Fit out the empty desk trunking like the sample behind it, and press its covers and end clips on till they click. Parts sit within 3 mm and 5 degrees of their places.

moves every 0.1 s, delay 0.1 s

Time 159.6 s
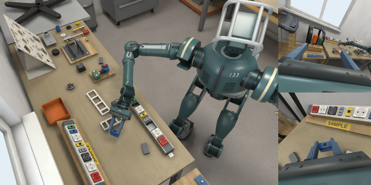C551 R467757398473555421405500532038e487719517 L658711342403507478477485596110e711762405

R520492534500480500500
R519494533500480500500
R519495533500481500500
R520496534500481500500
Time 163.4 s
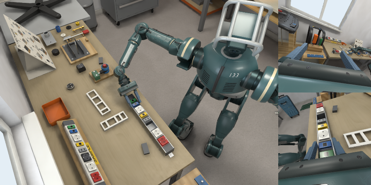C551 R493769446546555431417501445049e502713546 L658711342403507478477485596110e711762405

R500494500
R499490501500501500507
R494485505500503500500
R487482511500506500500
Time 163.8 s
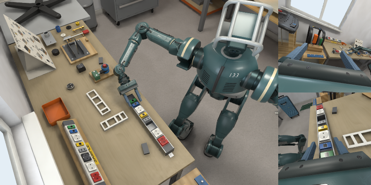C551 R492765446545555430415501447060e503712548 L658711342403507478477485596110e711762405

R477482519500510500500
R470485525500514500500
R465488530500517500500e520498518
R462491532500518500500e519499516
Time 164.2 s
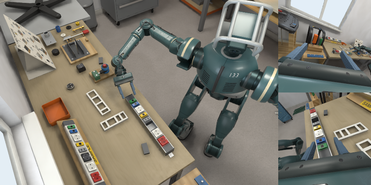C551 R479758456530556422406501465060e511710556 L658711342403507478477485596110e711762405

R461491533500518500500e516499513
R461492533500518500500e516498512
R461494534500519500500
R461495534500519500500
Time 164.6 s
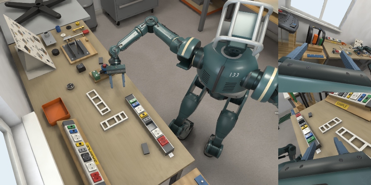C551 R462755471507556417400501492060e518710561 L658711342403507478477485596110e711762405

R461495534499518501500
R460497534500518501500
R461498534500519500500
R461499535500519500500
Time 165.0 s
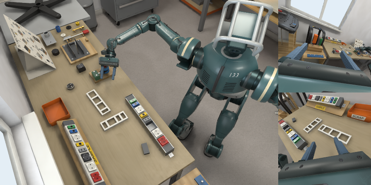C551 R444753485484555418402501520060e520708563 L658711342403507478477485596110e711762405

R461501536500518500500
R461503535500518500500
R461503535500519501500e496504498
R462504536500519501500
